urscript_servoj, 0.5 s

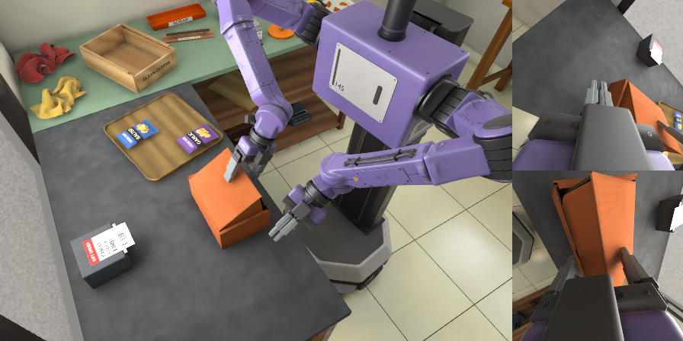R joints 127 19 49 121 -85 -66 39, 470 -71 125, 47 -6 -88, 87 -12 47, 81. L joints 133 33 33 131 18 57 -50, 519 138 147, 75 -10 -65, 18 -92 36, 6. Torso joints 721. Base. Camera 821 450 934, -38 -49 -78, -79 61 0
servoj([2.2087, 0.3332, 0.8484, 2.1177, -1.4917, -1.1569, 0.6728]) # right
rq_move(37) # right
servoj([2.3163, 0.5756, 0.5697, 2.2934, 0.3078, 0.9938, -0.8669]) # left
rq_move(239) # left
set_torso([0.721])
set_base([0.000, 0.000, 0.0000])

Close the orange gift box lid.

servoj([2.0915, 0.3900, 0.9000, 1.9543, -1.0992, -1.1600, 0.2844]) # right
servoj([2.2758, 0.5508, 0.6912, 2.0297, 1.0138, 0.8446, -1.0842]) # left
rq_move(234) # left
set_base([0.000, 0.000, -0.0004])
